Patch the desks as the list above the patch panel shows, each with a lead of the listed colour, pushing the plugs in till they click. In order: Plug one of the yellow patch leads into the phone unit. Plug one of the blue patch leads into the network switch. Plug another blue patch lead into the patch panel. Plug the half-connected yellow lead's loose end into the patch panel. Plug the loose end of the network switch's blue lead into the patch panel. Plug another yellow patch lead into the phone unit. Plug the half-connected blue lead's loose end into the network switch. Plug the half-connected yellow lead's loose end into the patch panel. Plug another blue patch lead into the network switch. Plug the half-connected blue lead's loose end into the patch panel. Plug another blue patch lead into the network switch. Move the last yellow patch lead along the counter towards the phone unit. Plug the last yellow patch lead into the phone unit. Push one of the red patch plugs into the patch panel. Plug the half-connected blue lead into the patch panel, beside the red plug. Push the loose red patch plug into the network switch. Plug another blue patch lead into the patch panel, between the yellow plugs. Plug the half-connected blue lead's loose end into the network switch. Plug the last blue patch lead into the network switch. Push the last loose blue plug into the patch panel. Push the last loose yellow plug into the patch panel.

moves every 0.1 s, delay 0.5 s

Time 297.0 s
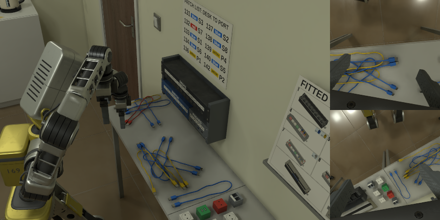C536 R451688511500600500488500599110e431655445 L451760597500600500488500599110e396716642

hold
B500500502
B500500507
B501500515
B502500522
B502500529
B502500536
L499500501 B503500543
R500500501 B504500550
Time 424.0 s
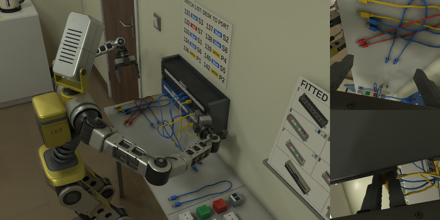C536 R537743589479501598499600499012e496734488 L451769703523585452590500543101e375736698

R514500507
R511500506
R508500505
R508500504
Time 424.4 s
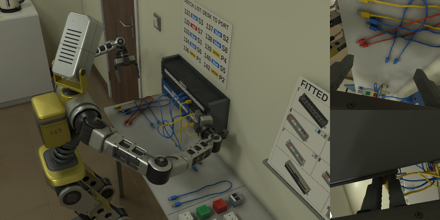C536 R537743589476501597499600499012e496735489 L451768702523585453590500543101e375736698

hold
hold
R511500506499505500500
R513500508499507500500
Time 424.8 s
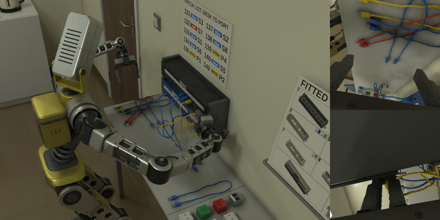C536 R537743589476500597499600499012e496735489 L451768703523585453590500543101e375736698

R516500509500508500500
R518500510500509500500
hold
hold
R517500509
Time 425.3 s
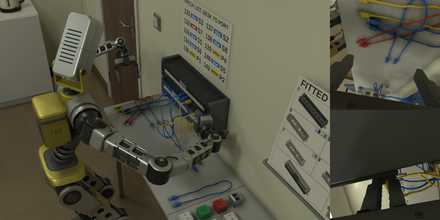C536 R537743589478501597498600499012e496735489 L451768703523585453590500543101e375736698

hold
hold
R516500508500504500500
R516500508500501500500
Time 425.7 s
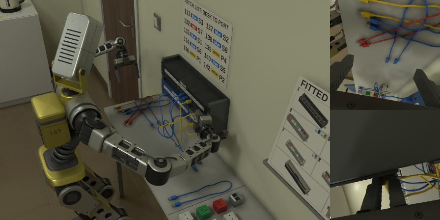C536 R538743589480501598499600499012e496735488 L450768702523585453590500543101e375736698

R516500507500498500500
R516500507500498500500
R513500505500498500500
R513500505500499501500
hold
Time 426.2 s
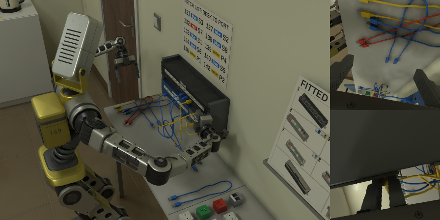C536 R538743589479501598499600499012e496735489 L450768703523585453590500543101e375736698

hold
hold
R508500504500506500500
R504500502500507500500
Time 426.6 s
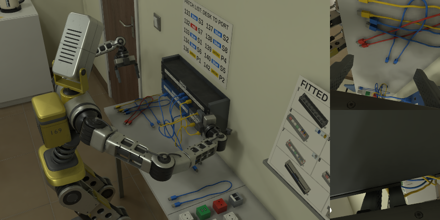C536 R539743589470501595499600499012e499735494 L451768703523585453590500543101e375736698

R503500502500506500500
hold
hold
R501500501500500500500
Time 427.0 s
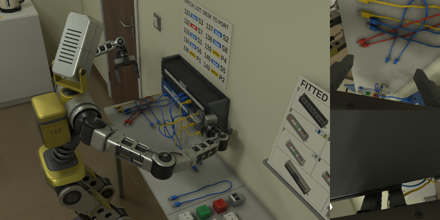C536 R539743589467501594499600499012e500735496 L451768703523585453590500543101e375736698

hold
hold
hold
R500500500500500500500
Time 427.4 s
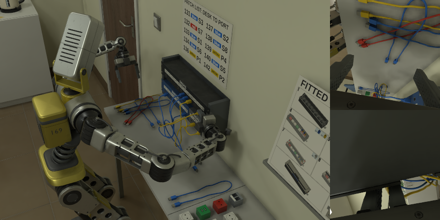C536 R539743590472501596499600499012e498735492 L451769703523585452590500543101e375736698

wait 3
R500500500500500500510 L500501499500501500460
R500500500500500500509 L501506495500502500460
R501500499 L501512490500503500460
R503500494500502501500 L501517486500507500468
R506500488 L500518485501513500500
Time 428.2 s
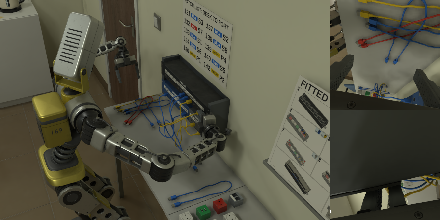C536 R539743590472501596499600499012e498735492 L451769703523585452590500543101e375736698

R507501479498502502500 L499517486501519500500
R506503473496503504507 L498514488501524500500
R504506469493506508500 L498512490502526500500
R502509469490508512500 L497512490502527501500
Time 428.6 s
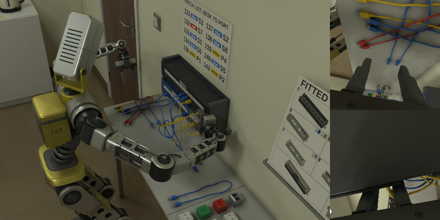C536 R539743589472501596499600499021e498735492 L451772700521585452592500540032e375736698

R500512472486511515500 L498511491502528500500e520499500
R498513475484512517500 L498511492502528500500e517493501
R496514475483513518500 L497511493502528500500e516492501
R496515475482513518500 L498512493501528499500e516492501
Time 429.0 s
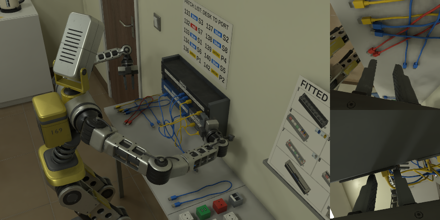C536 R542744580476504597494600495028e496734488 L451779694506586449599499510029e379740697

R496515475481512518500 L498511493501528499500e514493500
R495514475481511518500 L499511493502528499500e515492500
R494515474481511518500 L499511493502528499500e513495499
R494515473480510518540 L499511494501527499500e512495499
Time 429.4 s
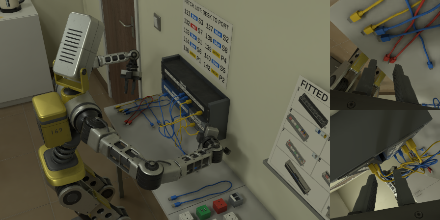C536 R542749568490521597469592477028e488728477 L450784691485587454595500469029e388740697

R493514473480509518540 L499512494501526499500
R493514474480509518540 L500514495501525498524
R493515473480509518534 L500516496501520499500
R492514473480508518500 L500517497501514499500
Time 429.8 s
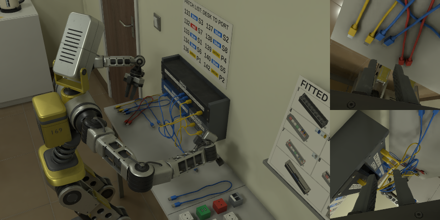C536 R540756557498546589442572462028e481723469 L449789688468588466574500432029e394737697

R492513475482506517500 L501516498500509499500
R492511478484505515500 L500514499
R494508482487503512500 L500508500500501500500
R496505487490502509500
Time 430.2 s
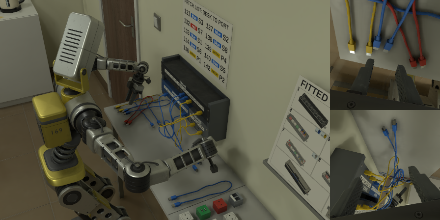C536 R537762545494569572420541455091e479721467 L449795685460589481543500410051e399737697

R497503494495501505500
hold
hold
R500500500
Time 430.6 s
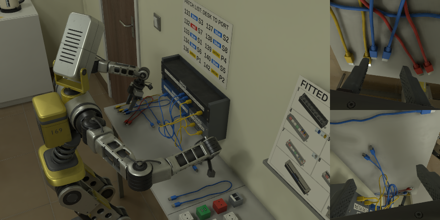C536 R533768533481583552410506457100e481721469 L449801684458590486532500405053e401739696

L501500500500500500460
L507500502499499497460
L513502503499498495478
L512508503499498495500
L509515502499499495500
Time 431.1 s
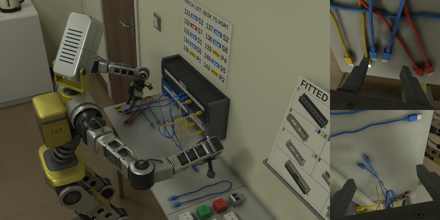C536 R533768532478585548410500457100e482721470 L449801684458590486532500405053e401739696

L503518501
L499517499
L498513499
L499509499
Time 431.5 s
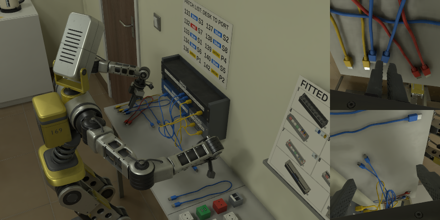C536 R533768532478585548410500457100e482721470 L452802685462591485534498406009e402739695

L500505500
L500502500500500500531
hold
hold
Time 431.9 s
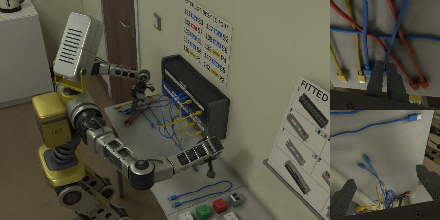C536 R533768532478585548410500457100e482721470 L454808686466593483534496406009e402742695

hold
hold
L500500500
L499500500500500500496
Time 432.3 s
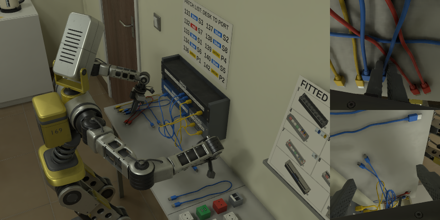C536 R533768532478585548410500457100e482721470 L453811685466593483534496406014e402743694

L497500499
L494500498500500500490
L492500497
L491500497500500500484
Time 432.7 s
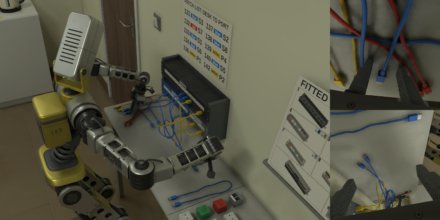C536 R533768532478585548410500457100e482721470 L453811685466593483535496406040e402743694

L491500497
L493500498
L496500499
hold
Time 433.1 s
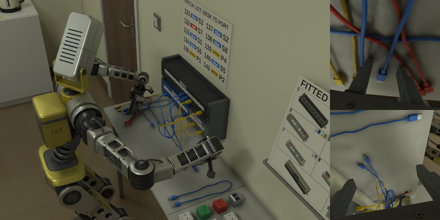C536 R533768532478585548410500457100e482721470 L452811685466593484534496406039e401743695

hold
L500500500500500500476
hold
hold
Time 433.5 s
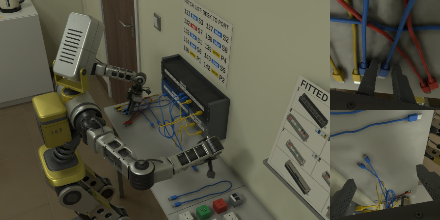C536 R533768532478585548410500457100e482721470 L448811684466593484534496406024e397742696

hold
hold
hold
L500494501
L501487501
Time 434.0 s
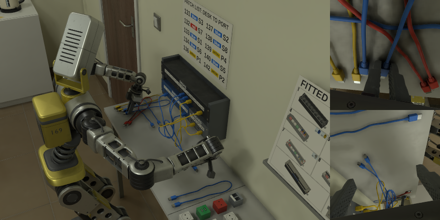C536 R533768532478585548410500457100e482721470 L448811684466593484534496406014e397742696

L502480501500503500500
L502477500500508501500
L503475499500514501500
L504475499500519501500
L505476499500523501500e511489500
L505478499500526502500e512481501
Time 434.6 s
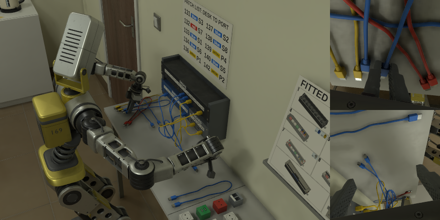C536 R533768532478585548410500457100e482721470 L448808684466593484534496406014e397741696

L506480498500527502500e513476501
L507480497500527501500e513475500
L509481496501527501500e514478498
L511483495501527501500e515475497
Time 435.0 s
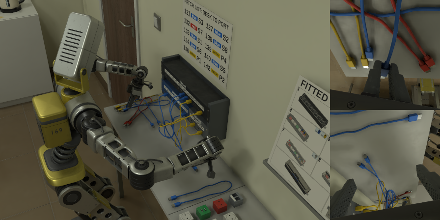C536 R533768532478585548410500457100e482721470 L450798684463592491516496401014e399738696

L513484494501527501500e517475496
L515483493501527501500e515478494
Re501498501 L515484493501527501500e514478493
L515485493501527501500e511480494
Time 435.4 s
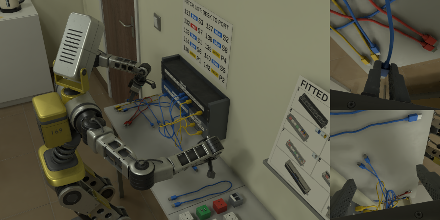C536 R533768532478585548410500457100e482721470 L452789683460592506476496403014e404729697

R501499500500500500500 L516484493501528500500
L516485492501527500500
L516484492501527500500
L516484492501527500500
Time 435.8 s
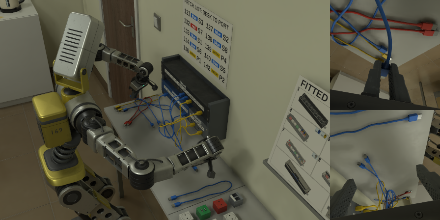C536 R533768532478585548410500457100e482721470 L458781680465591523439497421014e411718695

L516484492501527500500
L516485491501527500500
L517485490501527499500
L517486490501527499500
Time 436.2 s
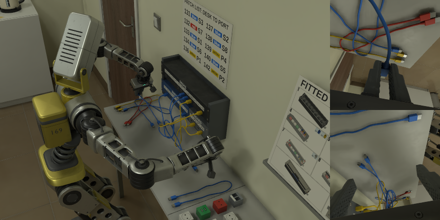C536 R533768532477585548410500457100e482721470 L465774677477590537413498452014e415712692

L518489489501528499500
L519491488501528499500
L520495487501527499500
L521498486501527499500
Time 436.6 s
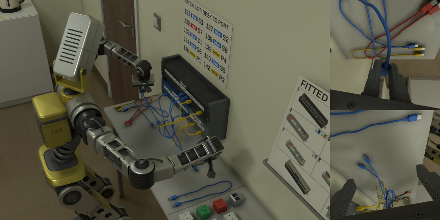C536 R533768532477585548410500457100e482721470 L472767673497589545400498496014e417707691

L521499485501527499500
L521500485501527499500
L521500485500527499500
L520501486500526499500
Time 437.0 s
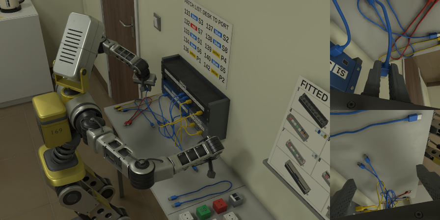C536 R533768532477585548410500457100e482721470 L479763669514588544405499532014e417705691

L518505488500522499500
L516509491500518499500
L514514495500512499500
L511516499500506499500
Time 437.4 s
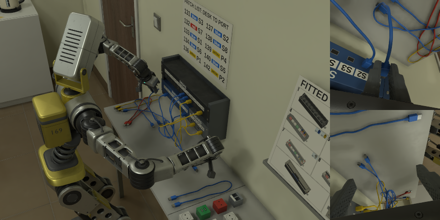C536 R533768532477585548410500457100e482721470 L489762663532587537425499567014e417706690

L507515501
L504512502
L502506501500500500500
L501502500
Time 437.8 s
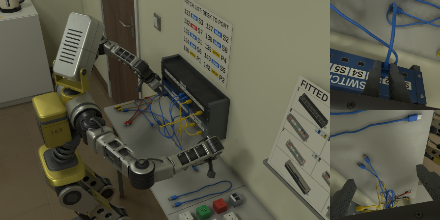C536 R533768532477585548410500457100e482721470 L497764658543587524452500588014e418708691

hold
hold
L503500502
L506500504500501501500
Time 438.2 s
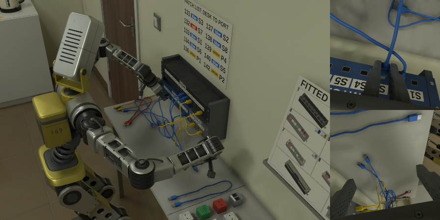C536 R533768532477585548410500457100e482721470 L500770658545586522457500590014e419712690

L507500504
L506500503
L506500503
L507500503
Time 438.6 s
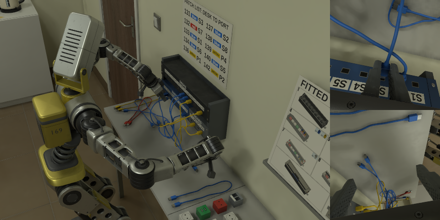C536 R533768532477585548410500457100e482721470 L500771658545587522457500590014e420712690

L507500503500500499500
hold
hold
hold
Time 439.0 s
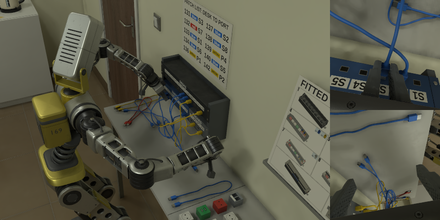C536 R532768532478585548410500457100e482721470 L502771659544587521458500591014e421712690

L505500502
L506500503
L507500503
L507500504
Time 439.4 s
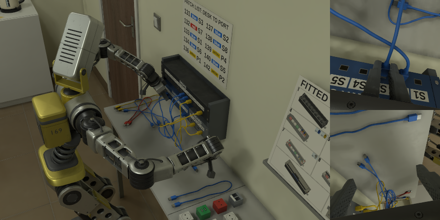C536 R533768532477585548410500457100e482721470 L503771659543588521457500591014e421712689

hold
hold
L507500503499500500500
L507499503498500502500
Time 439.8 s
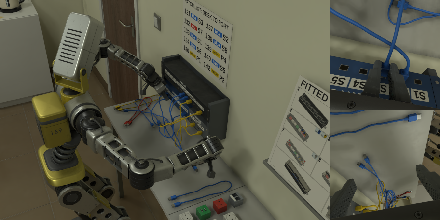C536 R532768532478585548410500457100e482721470 L503771659543588521457500590014e421712689

L506499503498500503500
L506499503499500503500
L506499503499500502500
hold
hold
